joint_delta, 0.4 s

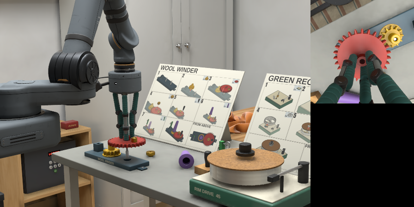R joints 39 -62 21 131 -8 33 -3, 436 11 97, -1 0 -100, -30 95 0, 20. Torso joints 750. Base. Camera -551 -1209 482, 66 73 -18, 74 -68 -2

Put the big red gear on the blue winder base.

R500498504504503488515494 B500500500
